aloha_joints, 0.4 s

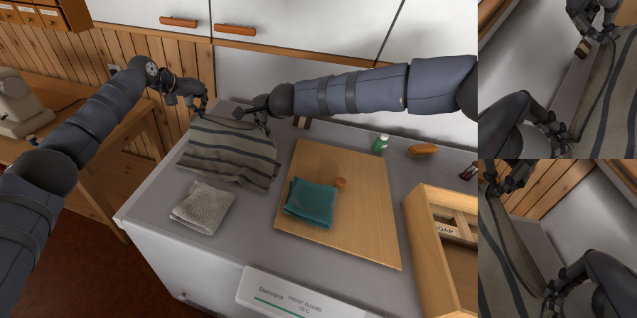R joints 109 20 -125 85 53 -42 76, 699 -47 138, 27 -8 -96, 94 26 24, 0, tips 16 41 125, 25 51 125, 6 48 126, -10 43 56, -22 42 51. L joints 75 22 -55 52 82 -57 -42, 758 152 144, 27 -8 -96, -53 82 -22, 0, tips 14 -38 125, 24 -49 125, 6 -49 126, -10 -43 56, -22 -42 51. Torso joints 714. Base. Head 0 45. Camera 131 33 543, 71 -2 -71, 0 -100 2
[1.307, 0.381, -0.963, 0.899, 1.426, -1.003, -0.740, 0.00, 0.014, -0.038, 0.125, 0.024, -0.049, 0.125, 0.006, -0.049, 0.126, -0.010, -0.043, 0.056, -0.022, -0.042, 0.051, 1.906, 0.348, -2.175, 1.483, 0.929, -0.728, 1.325, 0.00, 0.016, 0.041, 0.125, 0.025, 0.051, 0.125, 0.006, 0.048, 0.126, -0.010, 0.043, 0.056, -0.022, 0.042, 0.051, 0.714, 0.000, 0.000, 0.000, 0.000, 0.784]

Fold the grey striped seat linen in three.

[1.241, 0.416, -0.975, 0.960, 1.406, -0.996, -0.710, 0.00, 0.022, -0.084, 0.096, 0.017, -0.027, 0.113, 0.003, -0.026, 0.110, -0.010, -0.043, 0.056, -0.021, -0.041, 0.051, 1.826, 0.360, -2.146, 1.506, 0.874, -0.748, 1.357, 0.00, 0.022, 0.085, 0.096, 0.017, 0.029, 0.114, 0.003, 0.026, 0.110, -0.010, 0.043, 0.056, -0.021, 0.042, 0.051, 0.714, 0.000, 0.000, 0.000, 0.001, 0.783]
